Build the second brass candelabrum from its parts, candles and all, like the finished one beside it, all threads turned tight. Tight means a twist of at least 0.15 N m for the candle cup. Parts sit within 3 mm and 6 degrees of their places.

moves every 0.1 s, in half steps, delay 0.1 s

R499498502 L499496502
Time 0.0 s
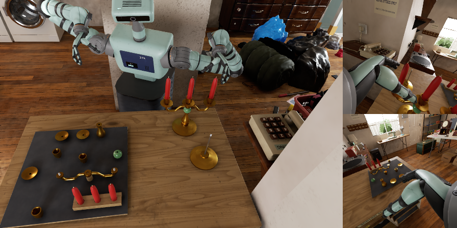C545 R418635468566562457435517425081t513490603i518589604m503590605e346617549 L553631439441550437428503569081t513510603i518411604m503411605e602666511

R501492504 L501492504e501490509
R500478506e507476511 L500480506e504468531
R501464509497500501500e511454523 L501464509497500501500e505444546
R501454509e519436530 L501452509e508430545
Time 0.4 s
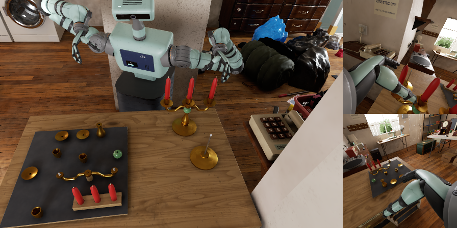C545 R418632468565562457435516425081t513490603i518589604m503590605e347614550 L553628439441550436428503569081t513510603i518411604m503411605e602663514

R500444506e524426534 L502444507e507422534
R499448504e525428532 L501448504e506428525
R497456501e524430529 L498456499e506438519
R498460499e524430527 L498460499e505444516
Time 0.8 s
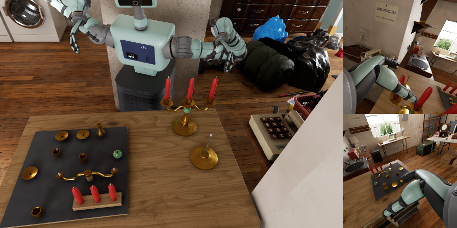C545 R419621470565562457435516425081t513490603i518589604m503590605e352600557 L553617440440549436428503569081t513510603i518411604m503411605e604646522

R500460500e527430526 L499460502e506446515
R499464502e525434521 L499462502e504450512
R499462502e525434521 L499460502e505448510
R497462501e527432520 L499460502e505450510
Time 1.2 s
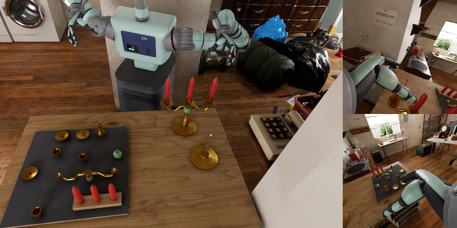C545 R419613469565562457435516425081t513490603i518589604m503590605e357584563 L553608440440549436428503569081t513510603i518411604m503411605e605634525

R497460501e530432519 L498460499e504448508
R497460501e530432517 L498460499e504448506
R498464499e532432513 L500464500e504452506
R498472499501500498500e533432509 L498472499501500498500e504456508
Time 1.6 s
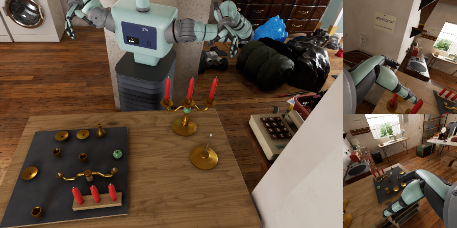C545 R418605469565562457435516425081t513490603i518589604m503590605e364569567 L553600439440549436428503569081t513510603i518411604m503411605e606623526

R498484499e528450505 L498484499e502470505
R498494499e518476502 L498494499e502490501
Re506498500
hold
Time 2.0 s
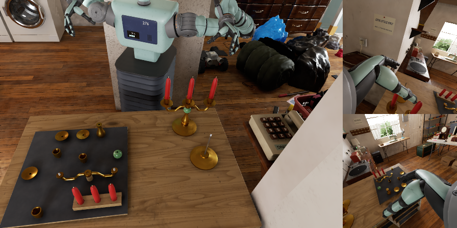C545 R418602468566562457436517425081t513490603i518589604m503590605e369559568 L553598439441549436428503569081t513510603i518411604m503411605e606616528

hold
hold
B501500502
B502501509
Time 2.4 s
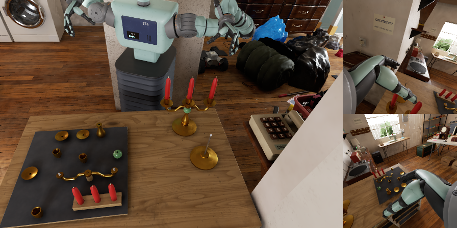C545 R418602468566562457436517425081t513490603i518589604m503590605e369559568 L553598439441550436428503569081t513510603i518411604m503411605e606617527

B505502520
R500498500 B507502530
L501498498502500501500 B510503539
B512504548
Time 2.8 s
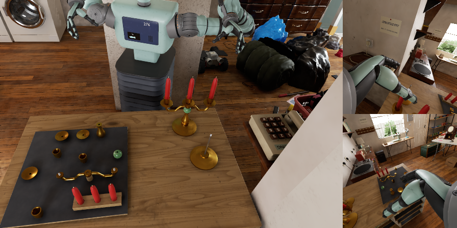C545 R424602462569562462441516421081t513490603i518589604m503590605e368559561 L561598442445549432423503564081t513510603i518411604m503411605e607617533

B514505557
B515505563
B517506569
B518507573
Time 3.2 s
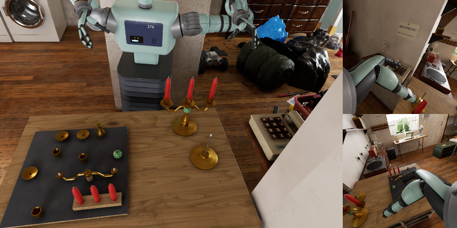C545 R441602447574562475456517412081t513490603i518589604m503590605e369559536 L579598452458550424413503549081t513510603i518411604m503411605e609616549

B519507577
B519507578
B519507579
B519507578
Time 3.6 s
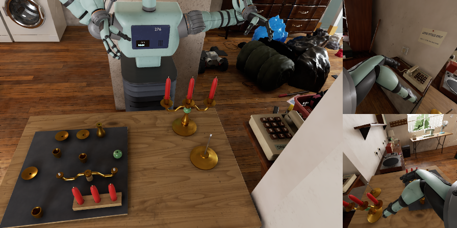C545 R467602433578562493478517404081t513490603i518589604m503590605e376559503 L600598471477550416404503527081t513510603i518411604m503411605e607616571

B518507575
B517507571
B516506566
B515505560
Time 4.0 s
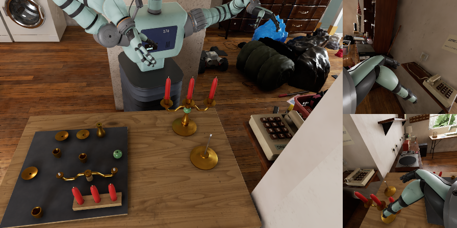C545 R495602426578562511500517401081t513490603i518589604m503590605e390559473 L616598493497550413400502505081t513510603i518411604m503411605e599616593

B513504553
B511504545
B509503536
B507502526
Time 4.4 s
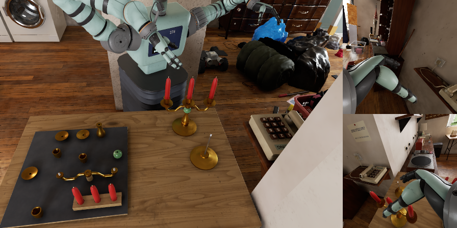C545 R514602425575562523516517403081t513490603i518589604m503590605e405559454 L624598509510550414401503490081t513510603i518411604m503411605e591616606

B504501516
hold
R496496501500500500500
hold
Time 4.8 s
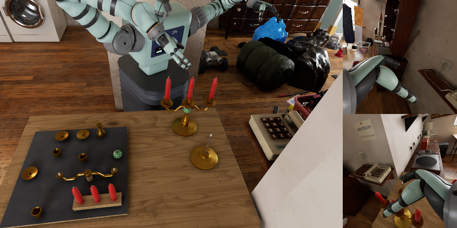C545 R520602425574562526520517403081t513490603i518589604m503590605e410559448 L625598514514550414401502486081t513510603i518411604m503411605e588616611

hold
hold
R497500497500498500500 L499500497500502500500
R488508485500490500500t500506501i500494501m500494500e478536459 L497508484500508500500t500494501i500506501m500506500
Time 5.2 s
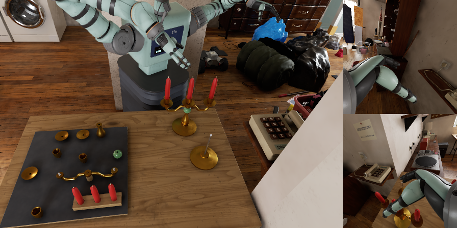C545 R519602425574562526520517403081t513490603i518589604m503590605e410559448 L625598514513550414401503486081t513510603i518411604m503411605e588616610

R477520469498482499500t500511501i500489501m500488500e461574423 L493518466497518501500t500489501i500511501m500512500
R466532452498474499500t500511501i500488501m500488500e450616405 L489530446497528501500t500489501i500512501m500512500
R458540443498468499500t500512500i500489500m500488500 L488538435497532501500t500488500i500511500m500512500
R455546440496464501500t500503500i500499500m500499500e464706401 L489542433497534503500t500497500i500501500m500501500
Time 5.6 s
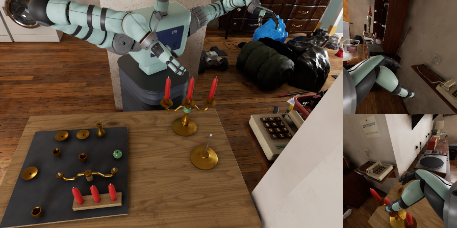C545 R514608418569562536535515407065t513500605i518578606m503578605e402575434 L624604505499549413400501502065t513500605i518422606m503422605e590618609

R450550441496464501500t500510500i500495500m500497500e483694437 L489542433497536503500t500490500i500505500m500503500
R440556446496470501500t500503500i500497500m500496500e485664482 L493542434497536501500t500497500i500503500m500503500
R430558457496478501500t500506500i500497500m500497500 L492542436497536501500t500493500m500503500
R422560467495490502500t501512499i500493500m500495500 L490542437497536503500t500501500i500501500
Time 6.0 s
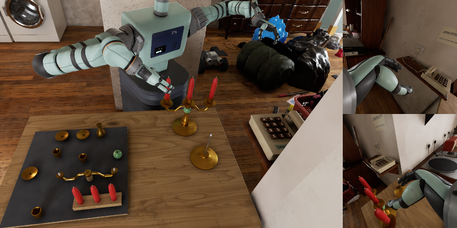C545 R502620406559563551556513418053t513508605i518572606m503574605e397616420 L621614489475547415404500528053t513492605i518428606m503426605e596618604

R417560476495500502500t500501500i500499500m500499500 L488542435497536503500t500497500i500502500m500501500
R413560487495510502500t500497500m500499500 L487544432495536502500t500502500i500500499m500502500
R415558496495518502500e461564584 L485544432495536502500
R431544504496520501500e467546579 L487538445497526503500i500499500m500501500
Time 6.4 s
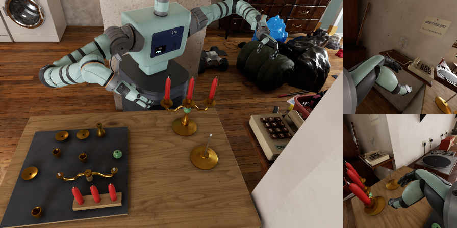C545 R484634401560565547554510417048t513510605i518570606m503571605e390637431 L617624475451543424416499554051t513491605i518429605m504428605e603609595

R449530508497518501500e476530564 L494528462497514501500
R459524509497516501500e484526554 L495526471498510499500
R461522510497516501500e488526553 L491526470497510501500
R447532512497520501500e490536573 L478538459497512501500
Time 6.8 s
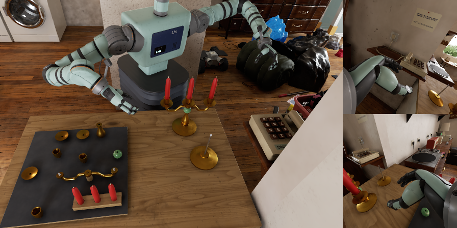C545 R473642402566566537542508410051t513508605i518571606m503571605e384646447 L615631466442541430423500564052t513493605i518428605m504428605e609605584

R427546515497528501500e494548604 L464552445497512501500
R416552516497532501500e502550619 L453558446497506503500e527554446
R419550515497532501500e514546615 L448558453497500503500e517574455
R423548516496532501500 L444560460497496503500e500622462
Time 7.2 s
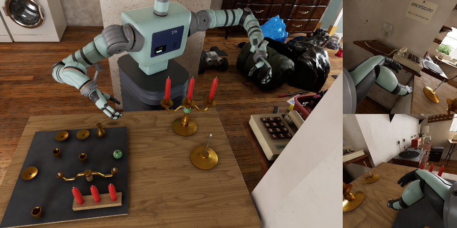C545 R458652404572567521522506403051t513508605i518571606m503571605e383656468 L607643454436538433428500569052t513493605i518428605m504428605e616618574

R420552517496534501500 L441562463495488502500
R416554518496534501500 L438564464493480502500
R413556519496536501500 L435564467495476502500
R414558517497536501500 L431564468495474502500
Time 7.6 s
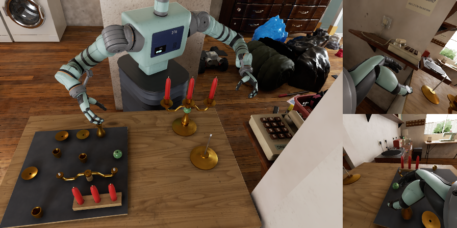C545 R440664406574567499496503400051t513508605i518571606m503571605e391666492 L594657445442534426421500562052t513493605i518428605m504428605e611651565

R421562515497534501500 L427564465495476502500
R437564512497530501500e552514558 L429562459495478502500
R472556503497518501500e528500537 L433558448497482503500
R499540497e509498516 L439552437497486501500
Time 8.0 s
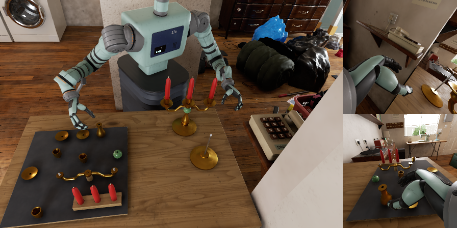C545 R424678408572567480473500404051t513508605i518571606m503571605e404671509 L579672436455530416412500547052t513493605i518428605m504428605e586681555

R507520498e502500505 L447544427
L455534428500496500500
L467522442e467506447
L481514462e495496465
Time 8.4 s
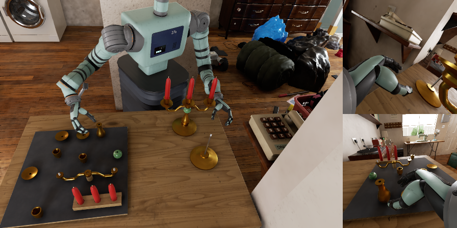C545 R425683408571567479472500404051t513508605i518571606m503571605e405670511 L568681421460530413409500542052t513493605i518428605m504428605e567690540

L493504483
hold
L501498503
hold
hold
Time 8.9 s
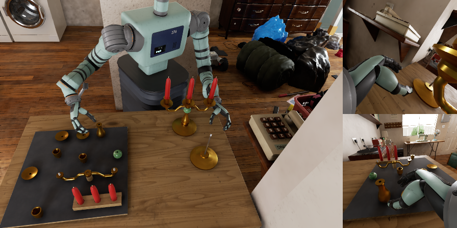C545 R425683408571567479472500404051t513508605i518571606m503571605e405670511 L567682417460530413409500542052t513493605i518428605m504428605e567690536

hold
R499494502 L503496503
L502494505
hold
hold
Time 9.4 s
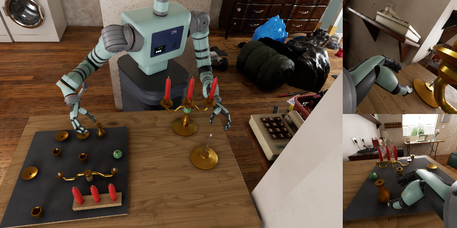C545 R425682408571567479472500404051t513508605i518571606m503571605e405670511 L567682417460530413409500542052t513493605i518428605m504428605e567690536

R518510498e504502501
R534524493500502500500e504504499
R539528492e503504497
R537528491e501504496
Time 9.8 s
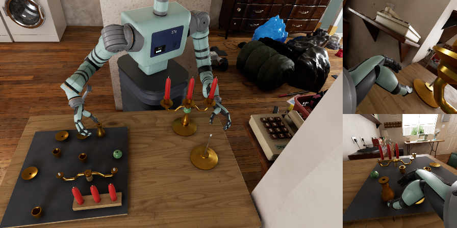C545 R430686407571567479471500404051t513508605i518571606m503571605e406670511 L567682417460530413409500542052t513493605i518428605m504428605e567690536

R530522493e500504494
R521514494e502504494
R511506499e501502496
hold
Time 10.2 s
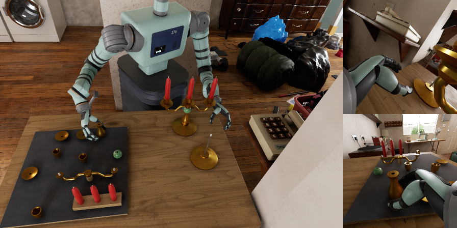C545 R435691405571567478471500404051t513508605i518571606m503571605e406672510 L567682417460530413409500542052t513493605i518428605m504428605e567690536

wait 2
Rt500503500i500498500m500497500
Rt500505500i500496500m500495500
Ri500496500m500495500
Rt500504500i500496500m500495500
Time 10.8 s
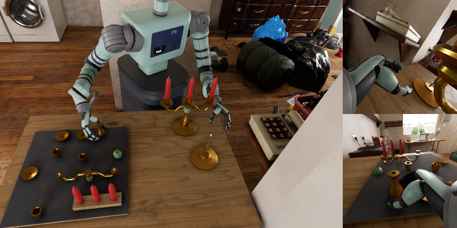C545 R435691405571567479471500404046t513510605i518569606m504568605e406672510 L567682417460530413409500542052t513493605i518428605m504428605e567690536

Rt500504500i500495500m500495500
Rt500504500i500495500m500495500
Rt500504500i500494500m500495500
Rt500504500i500494500m500495500
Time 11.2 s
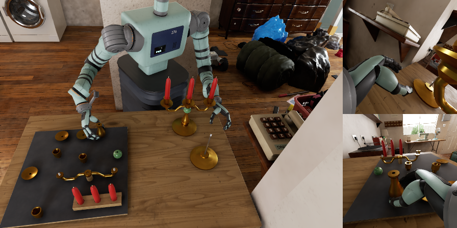C545 R435691405571567479471500404036t513514605i518563606m504563605e406672510 L567682417460530413409500542052t513493605i518428605m504428605e567690536

Rt500499500i500499500m500495500
Rt500504499i500497499m500499499
Rt501512498i500493498m500498499
Rt501519496i500489497m500497498
Rt501519496i500488497m500495498
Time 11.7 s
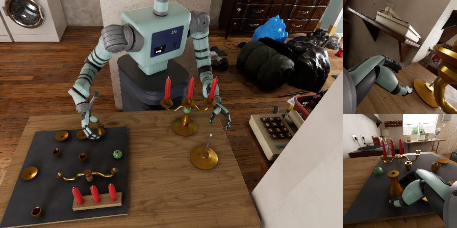C545 R435691405571567479471500404034t513515604i518561605m504560605e406672510 L567682417460530413409500542052t513493605i518428605m504428605e567690536

Rt501519496i499487497m500494498
hold
Rt502518496
hold
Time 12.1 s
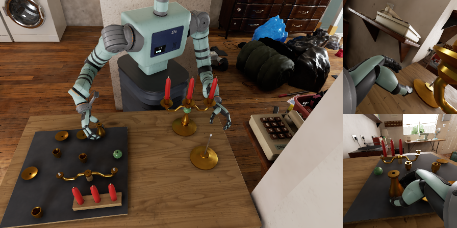C545 R435691405571567479471500404032t512516604i518561605m503560605e406672510 L567682417460530413409500542052t513493605i518428605m504428605e567690536

R502494501
R499476502e477484499
R502456501500498500500e456468493
R519440494500492500500e448470474
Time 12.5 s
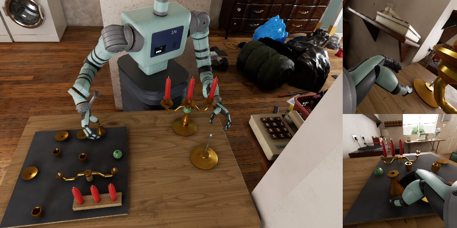C545 R435690405571567479471500404032t512516604i517561605m503560605e404670510 L567682417460530413409500542052t513493605i518428605m504428605e567690536

R539434484500484500500
R560448472498474499500
R575464464498466499500
R585472461500464500500e475502388
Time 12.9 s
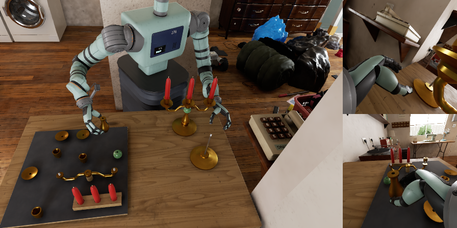C545 R443678402573567487483500401032t512516604i517561605m503560605e393666499 L567682417460530413409500542052t513493605i518428605m504428605e567690536

R587472462500464500500e487504384
R590470465500468500500
R595468469500472500500 L501498503
R598466474498476499500
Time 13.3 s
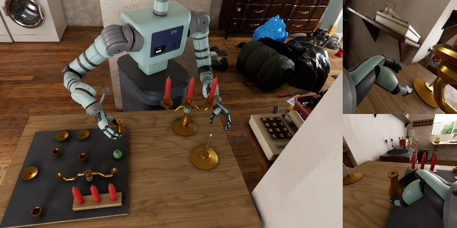C545 R463673394574567507509501400032t512516604i517561605m503560605e390666473 L567682417460530413409500542052t513493605i518428605m504428605e567690536

R598466479500480500500
R599464483501484498500e541502398
R598464485501488498500
R599464487498490499500
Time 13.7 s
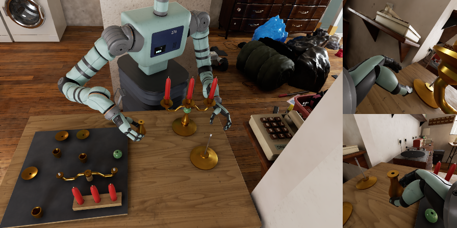C545 R484667389571567519525501403032t512516604i517561605m503560605e396665449 L567682417460530413409500542052t513493605i518428605m504428605e567690536

R601462490498492499500
R600462492e574498420
R599462494501496498500e585500425
R601462494
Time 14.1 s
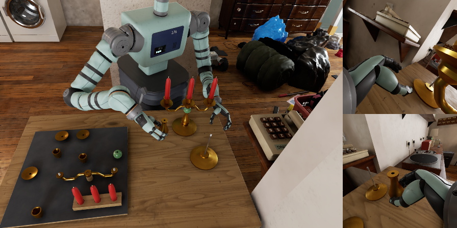C545 R506660386570567523530501405032t512516604i517561605m503560605e409663429 L567682417460530413409500542052t513493605i518428605m504428605e567690536

R601462494500498500500
R601462496498498499500
R601462496499496497500
R598468497
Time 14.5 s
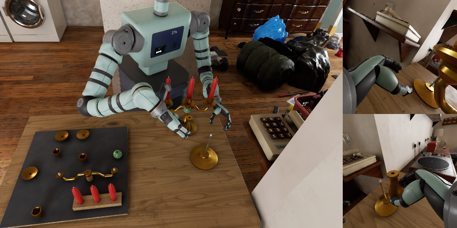C545 R528653384569568525533501405032t512516604i517561605m503560605e428661415 L567682417460530413409500542052t513493605i518428605m504428605e567690536

R590478497500498500500e594494477
R568498498e570504494
R542514500
R520512503
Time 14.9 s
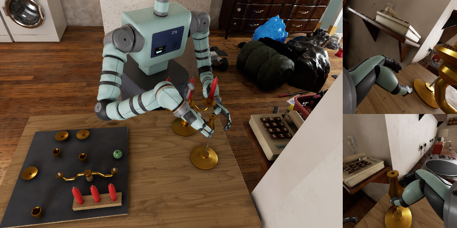C545 R546650382569568526534502406032t512516604i517561605m503560605e447659410 L567682417460530413409500542052t513493605i518428605m504428605e567690536

Rt504518496
hold
hold
hold
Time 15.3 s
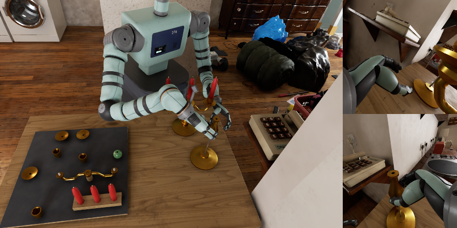C545 R549652382569567526534501406032t513516604i517561605m503560605e449660411 L567682417460530413409500542052t513493605i518428605m504428605e567690536

hold
hold
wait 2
R499498504499500497500t501519495m500495499
R496500501498500495500
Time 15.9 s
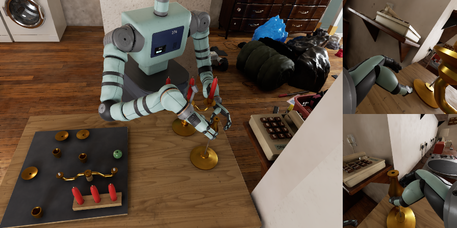C545 R549652382569567526534501406032t514516604i517561605m503560605e449660411 L567682417460530413409500542052t513493605i518428605m504428605e567690536

R496502501498500495500
R497502501
R499502502
R499504504
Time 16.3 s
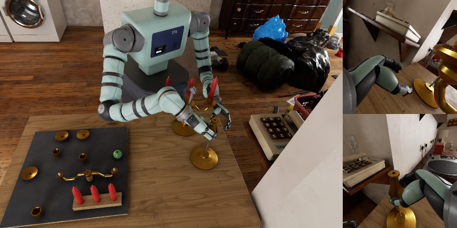C545 R549653382571565526534499406032t512516604i517561605m503560605e448662412 L567682417460530413409500542052t513493605i518428605m504428605e567690536

R499506504
R499506502
R499502502
hold
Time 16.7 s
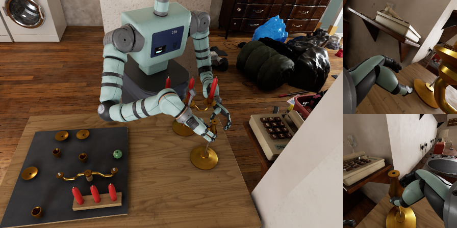C545 R549655382571565526534499406032t512516604i517561605m503560605e447663413 L567682417460530413409500542052t513493605i518428605m504428605e567690536

hold
R501516504
R501536504
R499546504
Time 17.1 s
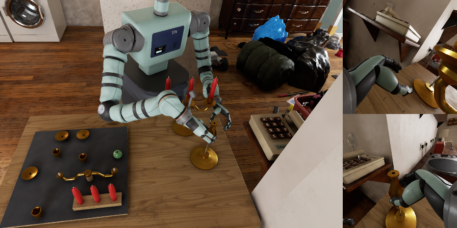C545 R549658382571565526534499406031t512517604i517561605m503560605e447664414 L567682417460530413409500542052t513493605i518428605m504428605e567690536

R499552504
R501554503501500503500
R501552503
R501552504499500502500
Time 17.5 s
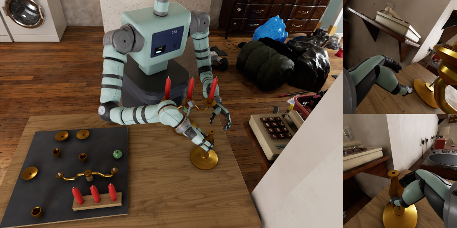C545 R549671382571566526535500406032t512517604i517561605m503560605e446669418 L567682417460530413409500542052t513493605i518428605m504428605e567690536

R501552504
R501548504
R501540503
R501528503t503517496m501494498
